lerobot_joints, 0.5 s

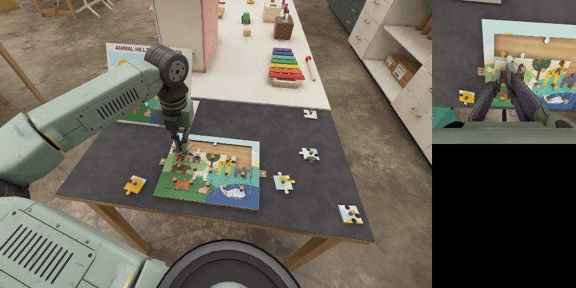R joints -84 98 79 118 78 96 -38, 610 173 75, 0 1 -100, 5 -100 -1, 8. Torso joints 582. Base. Camera 233 12 529, 65 10 -75, 15 -99 0
{"j1.pos": -83.9, "j2.pos": 98.3, "j3.pos": 79.4, "j4.pos": 117.8, "j5.pos": 78.0, "j6.pos": 95.6, "j7.pos": -38.3, "grip.pos": 7, "t1.pos": 582.4, "forward.pos": 0.0, "left.pos": 0.0, "turn_left.pos": 0.0}

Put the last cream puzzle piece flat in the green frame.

{"j1.pos": -68.3, "j2.pos": 101.7, "j3.pos": 80.2, "j4.pos": 124.7, "j5.pos": 75.0, "j6.pos": 91.4, "j7.pos": -70.1, "grip.pos": 0, "t1.pos": 582.9, "forward.pos": 0.1, "left.pos": 0.0, "turn_left.pos": 0.0}
